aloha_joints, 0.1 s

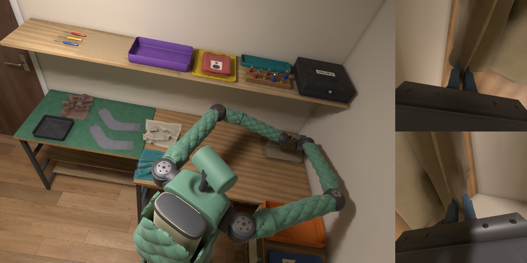R joints 99 41 -110 77 94 -34 -82, 1065 -265 139, 61 34 -72, 63 35 70, 12. L joints 100 5 -110 73 61 -82 14, 982 -106 139, 60 34 -72, -63 -35 -69, 8. Torso joints 572. Base. Camera -556 -218 1547, 61 30 -73, 57 -81 15
[1.742, 0.080, -1.920, 1.280, 1.058, -1.425, 0.245, 0.07, 1.734, 0.717, -1.926, 1.341, 1.647, -0.586, -1.435, 0.11, 0.572, 0.000, 0.000, 0.000]

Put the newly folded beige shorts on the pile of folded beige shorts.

[1.733, 0.070, -1.935, 1.316, 1.036, -1.445, 0.300, 0.05, 1.733, 0.756, -1.953, 1.401, 1.593, -0.538, -1.388, 0.07, 0.571, 0.000, 0.000, 0.000]
